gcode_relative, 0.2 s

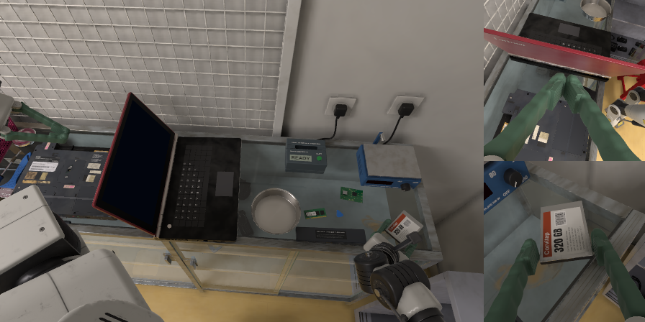R 763 -118 975, 82 1 -58, 2 -100 0, 69. L 188 595 1243, 63 -47 -62, -61 -80 -1, 0. Camera 236 -55 1850, 34 42 -85, 76 -65 -1

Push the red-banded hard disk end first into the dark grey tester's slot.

T1 G91 G1 X6.8 Y-0.2 Z24.3 A0.3 B-0.7 C0.0 S68.3
